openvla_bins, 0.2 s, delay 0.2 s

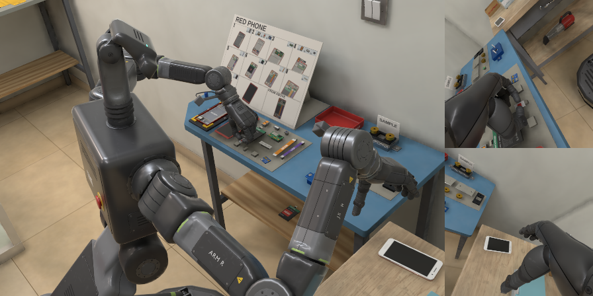R 327 107 1033, 12 79 60, 88 -36 30, 96, tips 15 -12 123, 21 106 124, 4 106 125, -13 107 122, -28 104 102. L 68 -20 1613, 12 79 61, -66 -40 64, 2, tips 18 -34 106, 19 -57 108, 6 -45 64, -10 -42 57, -22 -41 52. Base. Camera 993, -12 -79 -60

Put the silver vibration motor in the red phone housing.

128 128 128 128 128 128 255 128 128 128 128 128 128 128 128 128 128 128 128 128 128 128 106 112 152 128 127 127 0 128 128 128 128 128 128 128 128 128 128 128 128 128 128 128 128 128 128
